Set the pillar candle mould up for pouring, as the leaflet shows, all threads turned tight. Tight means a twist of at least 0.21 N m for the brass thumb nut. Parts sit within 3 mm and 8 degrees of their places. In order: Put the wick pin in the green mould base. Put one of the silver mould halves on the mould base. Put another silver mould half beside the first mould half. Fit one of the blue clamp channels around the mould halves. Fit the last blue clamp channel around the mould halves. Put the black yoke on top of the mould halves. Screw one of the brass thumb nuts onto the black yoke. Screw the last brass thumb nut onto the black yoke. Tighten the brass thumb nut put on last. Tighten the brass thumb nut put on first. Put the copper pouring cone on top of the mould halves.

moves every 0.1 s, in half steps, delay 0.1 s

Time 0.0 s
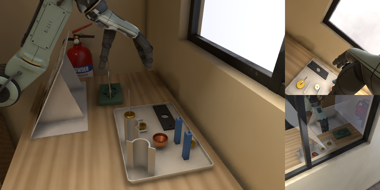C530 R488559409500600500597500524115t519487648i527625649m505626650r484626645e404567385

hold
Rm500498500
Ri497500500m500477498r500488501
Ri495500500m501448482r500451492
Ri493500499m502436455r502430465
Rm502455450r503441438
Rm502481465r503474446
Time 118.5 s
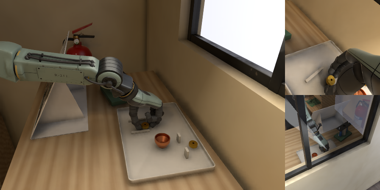C530 R504615405500600500587500548029t520532649i531581650m508580650r487548580e397536377

Ri500495500m500495500
Rt500504500i500495500m500495500
Rt500499500i500495500m500499500
Rt500502499i500499500m500498499
Rt500508498i499499499m500496498r500500499
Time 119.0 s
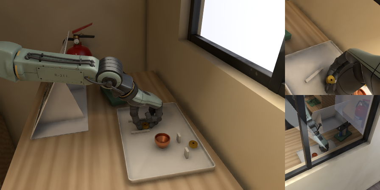C530 R504615405500600500587500548022t520534649i531574650m508575650r487548580e397536377

Rt501512497i499498499m500495498r500500496
hold
Ri500496499r500500496
Rr500500497
Rr500500497
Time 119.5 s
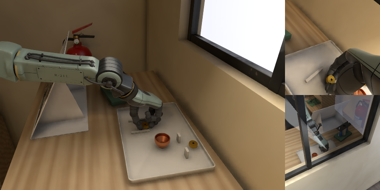C530 R504616405500600500587500548019t520536648i531575650m508575650r487549575e397536377

Rr500501497
Rm499495498r500501497
Rt500510498i499495499m499494498r500501497
R500496500r500501497
R500492500t500511497
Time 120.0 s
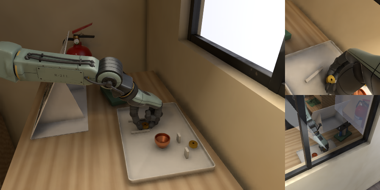C530 R504615405500600500587500548019t520536649i531575650m508575650r487550570e397536377

R500484500i499495498r500501498
R499472502r500501499
R492450512500492500500
R485428529500482500500
R478420544500476500500t501512497
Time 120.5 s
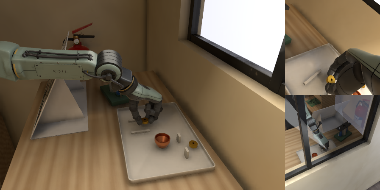C530 R503606407500600500585500552019t519536648i531575650m508575650r487551568e394538378

R471424554499476502500
R466422563499476502500
R464416570499474502500
R461416572499472502500
R461420572501472502500
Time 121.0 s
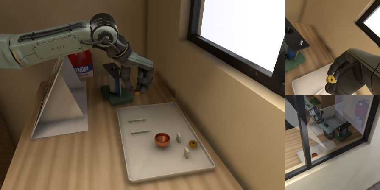C530 R494584424501600499571500571019t520537648i531575650m508575650r487551568e392538383

R460432578501472502500
R454444588501472502500
R446466603501470502500
R441486612500470500500
R442498608500472500500
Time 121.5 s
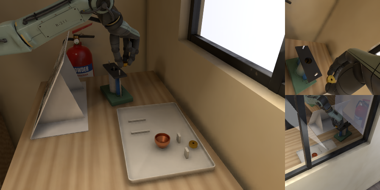C530 R481570448500600500549500587019t520537648i531575650m508575650r487551568e393536392

R447500599501474502500
R451500592501476502500
R455502587502476501500
R461516572502476501500
R468532557502478501500
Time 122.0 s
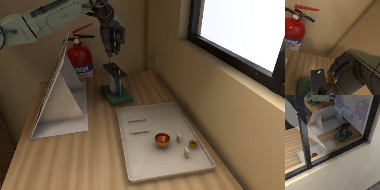C530 R467570475500600499526501597019t520537648i531575650m508575650r487551568e392533403

R481532534502486501500
R495524511
R501514498
hold
hold
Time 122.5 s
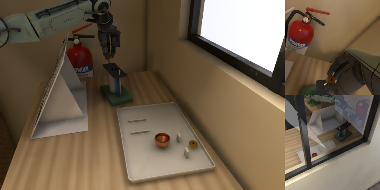C530 R464577481500600500518500598019t520537648i531575650m508575650r487551568e392533405

hold
R500502500
R500504500
R501506498
R500508500
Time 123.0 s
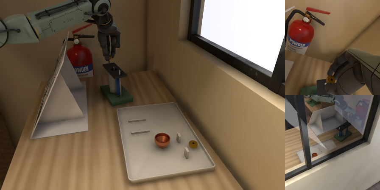C530 R464578481500600500518500598019t520537648i531575650m508575650r487551568e392533404

R500512500
R500512500
R500512500
R500512500
R500510500
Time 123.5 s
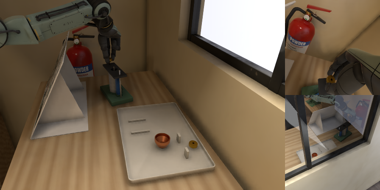C530 R464581481500600500518500598019t520537648i531575650m508575650r487551568e392533404

R500508500501504498500
R500504500501528498500
R500500500500552500500
R500500500500562500500
R499500502500562500500
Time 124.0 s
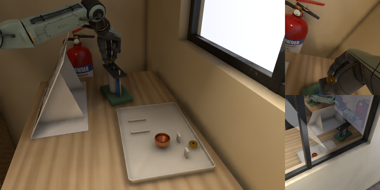C530 R464583481499600500543500590019t520537649i531575650m508574650r487551568e384538403

R500500500501542498500
R500500500499516498500
R500500500498504499500
hold
Rt500511497
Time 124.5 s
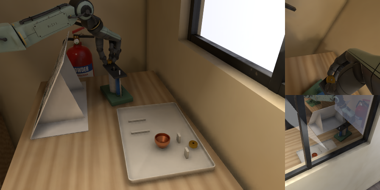C530 R464583481500600500565500576019t519536649i531575649m508574650r487551568e381540403

R502500501t500505499i500498500m500497499
R501502502t500499500i500501500m500501500
R505502506
R506504508
R509504511t500501500i500502500m500502500
R510506514t500501499i500503500m500503500
